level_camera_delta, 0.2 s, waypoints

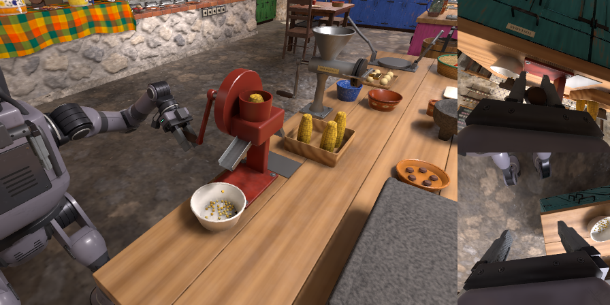R -388 315 389, 0 100 0, 61 0 79, 94. L -129 495 764, 51 67 -54, 61 16 78, 32. Camera 1445, -1 57 82, 100 1 0

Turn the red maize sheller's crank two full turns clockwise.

R501500501500500500500 L547512560498498501468
